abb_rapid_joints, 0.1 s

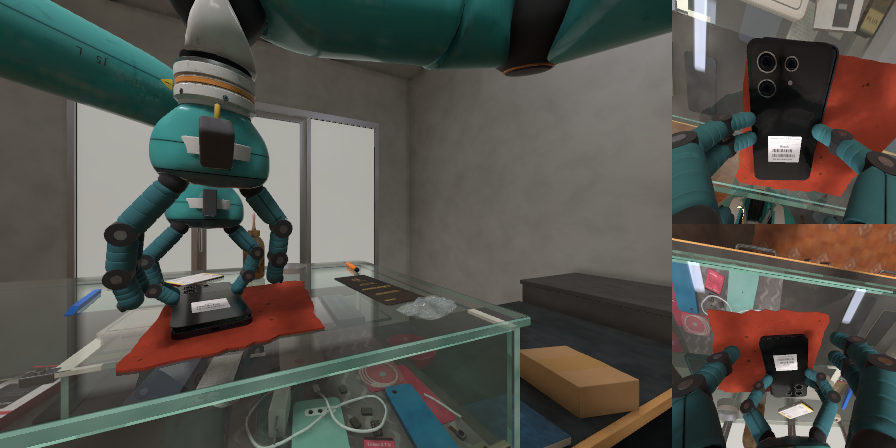R joints 113 43 -83 104 98 -80 -15, 436 -8 63, 21 4 -98, -15 99 1, 100, tips 0 -59 146, 12 58 147, -12 58 147. L joints 107 29 -84 64 -76 88 -22, 532 11 22, 0 1 -100, 20 -98 -1, 58, tips 0 39 138, 12 -37 138, -12 -37 138. Torso joints 484. Base. Head -22 0. Camera 191 -34 113, 92 -38 0, -38 -92 0
T_ROB_R: MoveAbsJ [113.4,43.1,-82.8,103.6,98.1,-79.6,-14.5], vmax, fine, tool0;
T_ROB_R: g_MoveTo 99.6;
T_ROB_R: Set_thumb [0.0,-58.7,145.6];
T_ROB_R: Set_index [11.5,58.1,146.9];
T_ROB_R: Set_middle [-11.5,58.1,146.5];
T_ROB_L: MoveAbsJ [106.8,28.9,-83.6,64.2,-75.7,87.8,-21.9], vmax, fine, tool0;
T_ROB_L: g_MoveTo 58.2;
T_ROB_L: Set_thumb [0.0,38.5,138.2];
T_ROB_L: Set_index [11.5,-36.8,137.6];
T_ROB_L: Set_middle [-11.5,-36.8,137.6];
Set_torso [484.2];
Set_base [0.0,0.0,0.0];
Set_head [-22.4,0.0];

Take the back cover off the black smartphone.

T_ROB_R: MoveAbsJ [113.3,43.1,-82.8,103.6,98.1,-79.6,-14.6], vmax, fine, tool0;
T_ROB_R: g_MoveTo 100.1;
T_ROB_R: Set_thumb [0.0,-58.3,145.5];
T_ROB_R: Set_index [11.5,57.6,146.7];
T_ROB_R: Set_middle [-11.5,58.5,146.4];
T_ROB_L: MoveAbsJ [106.8,27.9,-83.6,61.6,-75.7,88.1,-23.5], vmax, fine, tool0;
T_ROB_L: g_MoveTo 43.4;
T_ROB_L: Set_thumb [0.0,31.4,136.8];
T_ROB_L: Set_index [11.5,-31.6,136.6];
T_ROB_L: Set_middle [-11.5,-31.6,136.7];
Set_base [-0.1,0.1,0.0];
